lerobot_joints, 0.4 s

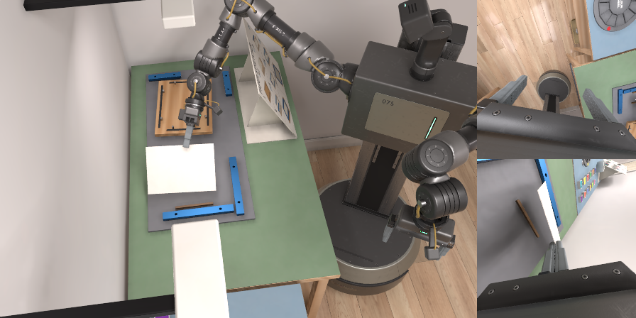R joints 40 120 -87 113 14 13 -12, 358 -647 929, 82 12 -55, 51 25 82, 0. L joints 138 -9 -139 56 -77 69 141, 581 88 1160, 0 0 -100, 0 -100 0, 110. Torso joints 641. Base. Camera 1184 -72 2166, -54 -25 -80, -39 92 -2
{"right_j1.pos": 40.5, "right_j2.pos": 120.0, "right_j3.pos": -87.1, "right_j4.pos": 112.9, "right_j5.pos": 13.6, "right_j6.pos": 13.3, "right_j7.pos": -11.7, "right_grip.pos": 0, "left_j1.pos": 137.9, "left_j2.pos": -9.1, "left_j3.pos": -139.3, "left_j4.pos": 56.2, "left_j5.pos": -77.2, "left_j6.pos": 69.2, "left_j7.pos": 140.7, "left_grip.pos": 100, "t1.pos": 641.5, "forward.pos": 0.0, "left.pos": 0.0, "turn_left.pos": 0.0}

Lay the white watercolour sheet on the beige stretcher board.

{"right_j1.pos": 38.7, "right_j2.pos": 128.6, "right_j3.pos": -85.0, "right_j4.pos": 120.0, "right_j5.pos": 8.2, "right_j6.pos": 0.7, "right_j7.pos": -1.4, "right_grip.pos": 0, "left_j1.pos": 137.9, "left_j2.pos": -9.0, "left_j3.pos": -139.2, "left_j4.pos": 56.3, "left_j5.pos": -77.3, "left_j6.pos": 69.0, "left_j7.pos": 140.7, "left_grip.pos": 100, "t1.pos": 641.5, "forward.pos": 0.0, "left.pos": 0.0, "turn_left.pos": 0.0}
